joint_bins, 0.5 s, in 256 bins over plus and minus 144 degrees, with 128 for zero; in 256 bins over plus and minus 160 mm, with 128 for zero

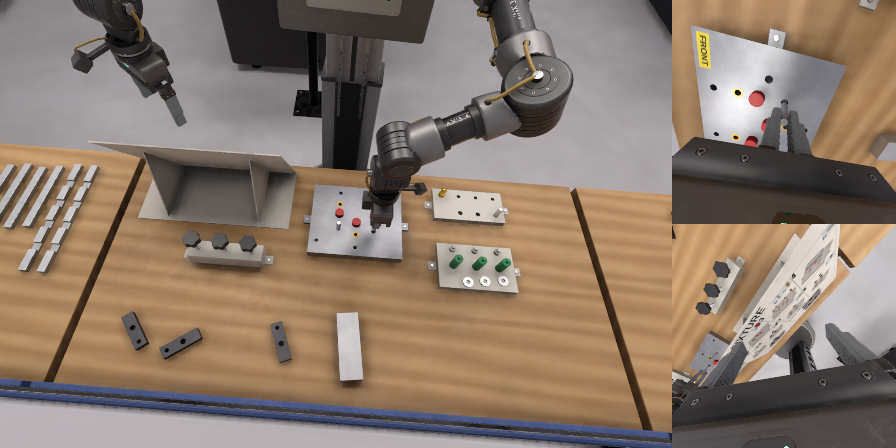R joints 134 49 -133 125 -69 18 -167, 430 -360 333, 0 0 -100, -56 -83 0, 110. L joints 83 15 -112 93 -66 -8 81, 493 125 80, 0 0 -100, 100 6 0, 11. Torso joints 880. Base. Camera 942 57 857, -48 -4 -88, -14 99 3

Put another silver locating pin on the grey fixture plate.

128 128 128 128 128 128 128 255 126 128 127 126 129 127 126 0 128 128 128 128
